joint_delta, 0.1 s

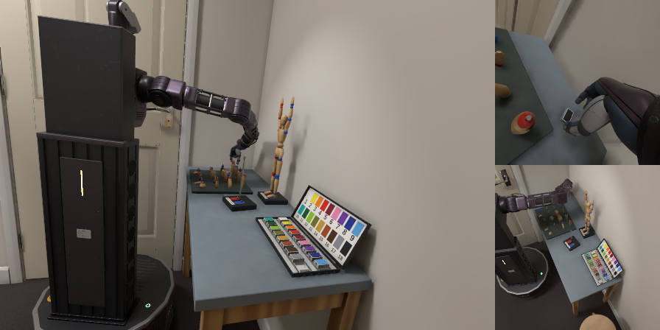R joints 45 83 -69 74 132 -49 -76, 414 -464 64, 0 1 -100, 74 68 1, 25, tips 12 13 104, 12 65 106, 6 37 62, -9 34 55, -18 33 49. Torso joints 593. Base. Camera -865 -491 345, 97 -4 -22, -1 -99 12

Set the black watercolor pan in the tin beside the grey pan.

R495443503430495498475501t500500500i500500500m500500499r500500499l500500500 B500500500
